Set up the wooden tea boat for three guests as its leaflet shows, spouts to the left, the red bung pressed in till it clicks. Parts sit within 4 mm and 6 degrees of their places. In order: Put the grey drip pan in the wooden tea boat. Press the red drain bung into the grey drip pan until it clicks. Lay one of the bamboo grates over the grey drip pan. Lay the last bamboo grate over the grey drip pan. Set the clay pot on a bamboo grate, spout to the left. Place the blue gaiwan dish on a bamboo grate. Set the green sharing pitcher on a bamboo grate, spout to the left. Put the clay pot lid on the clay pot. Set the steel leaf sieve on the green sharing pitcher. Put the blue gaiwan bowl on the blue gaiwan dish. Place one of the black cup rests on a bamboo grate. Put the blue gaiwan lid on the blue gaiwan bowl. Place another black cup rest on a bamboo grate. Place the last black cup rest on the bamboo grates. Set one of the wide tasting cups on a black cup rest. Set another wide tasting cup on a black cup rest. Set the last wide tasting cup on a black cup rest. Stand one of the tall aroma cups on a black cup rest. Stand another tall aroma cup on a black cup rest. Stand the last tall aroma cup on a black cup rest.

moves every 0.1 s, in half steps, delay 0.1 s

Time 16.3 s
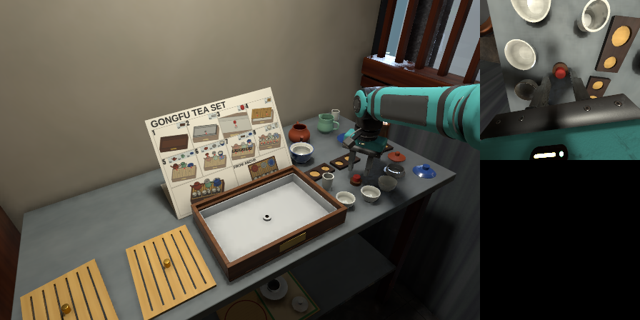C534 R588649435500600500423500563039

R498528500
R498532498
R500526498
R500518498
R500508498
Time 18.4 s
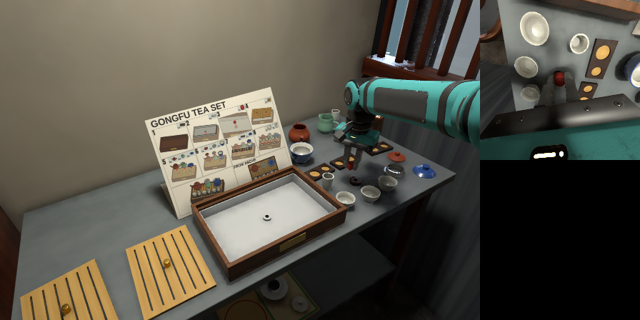C534 R577639430500600500423500563018

R360488428
R358498426
R358502426
R358508426
R358526426
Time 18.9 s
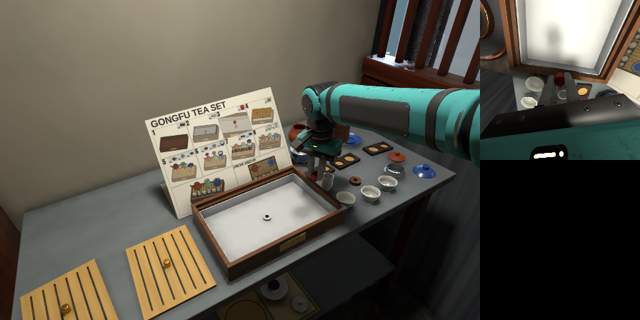C534 R549636416501600500423500563018

R360544428
R371560433
R388564441
R419550458
R453532475
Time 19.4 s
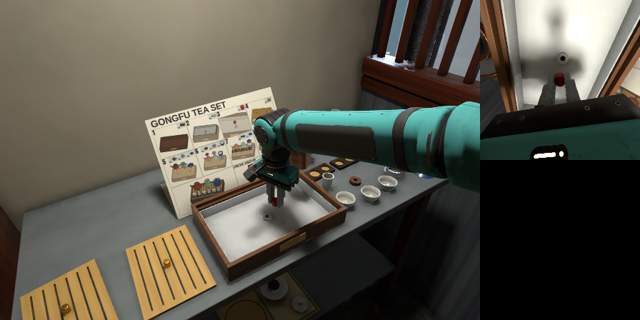C534 R517647400501600500423501563018

R481514488
hold
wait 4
R502498500
R502498502
hold
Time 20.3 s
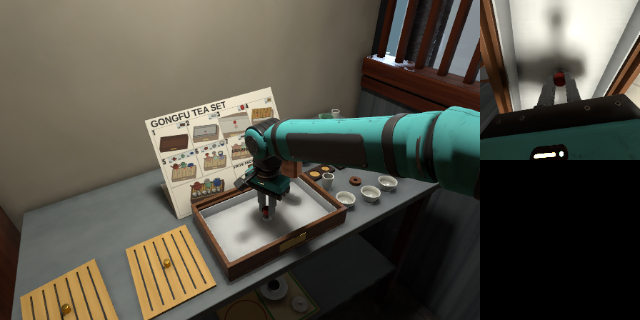C534 R513650398500600500423500563020

R502498500
hold
hold
R502500498
R502502498
R502506498
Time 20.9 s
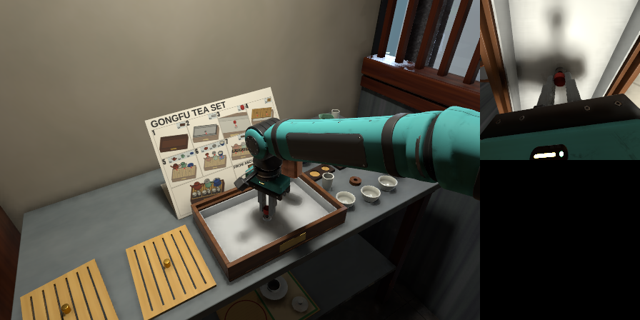C534 R513650398500600500423500563020

R500506500
R500508500
R500508500
R502508498
R502508498
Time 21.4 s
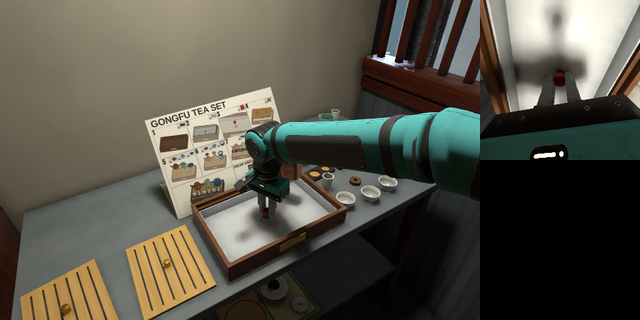C534 R513652398500600500423500563020

R502510498
R502512498
R502514498
R502516498
R502518498
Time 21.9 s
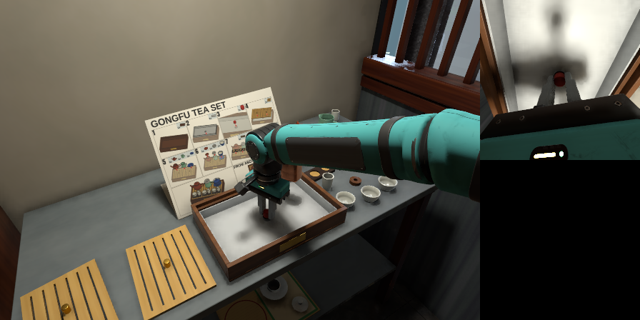C534 R513654398500600500423500563020

R502520498
R502514498
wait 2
R502506498
R502500498
R502496498
R502492498
hold
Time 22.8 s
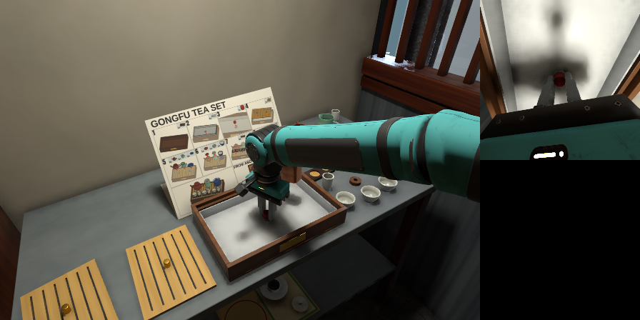C534 R513655398500600500423500563020

hold
hold
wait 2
R502498498500500500514
hold
hold
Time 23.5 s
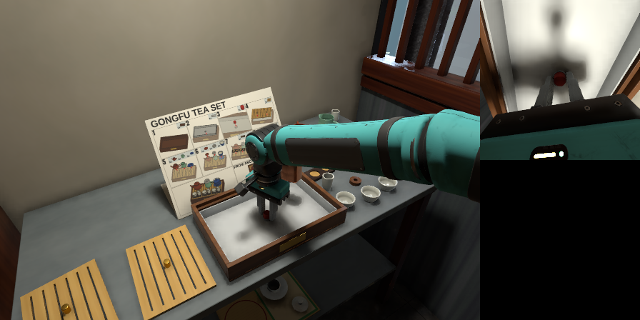C534 R513654398500600500423500563034

R502488500
R500474498
R491444493500498500500
R474420484500494500500
R442418466500486500500
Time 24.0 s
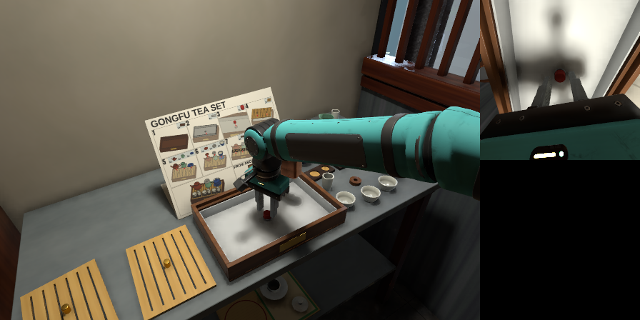C534 R512648398500600500422500563034

R408436447500478500500
R381464432500474500500
R364484423500472502500
R357496418500472502500
R357500416500470502500
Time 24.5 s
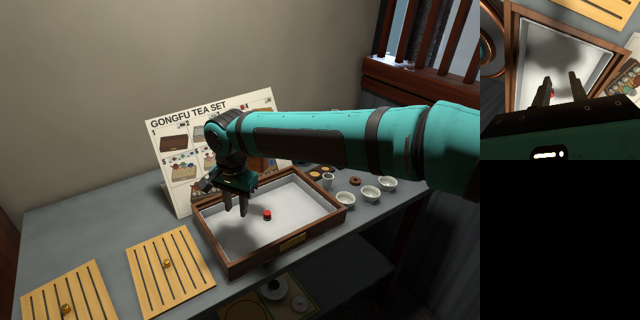C534 R489638385500600500412500548034

R357510416498470502500
R359522418498472502500
R368538425498474502500
R385548433500474502500
R417544452498480502500
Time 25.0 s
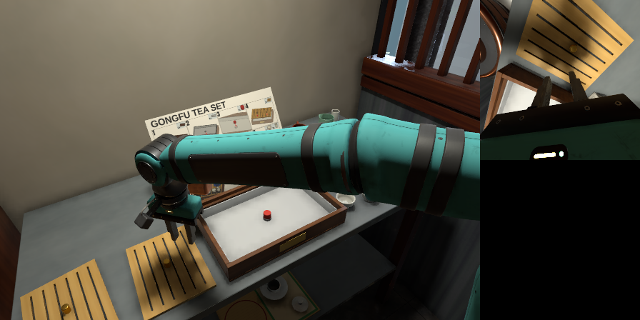C534 R457643367500600500404500528034

R451532471498488502500
R481514488
hold
hold
R502498500500500500500
hold
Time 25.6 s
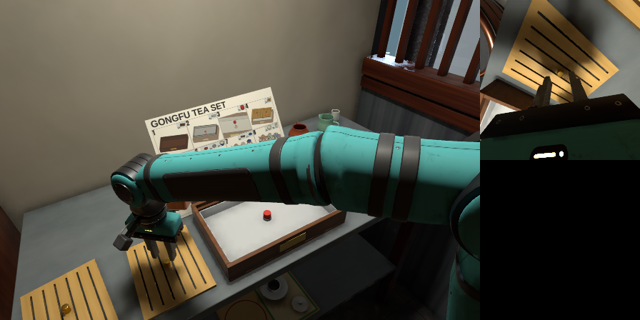C534 R448648362500600500402500521034

R502500500
R502510500
R502522500
R502534500
R502538500
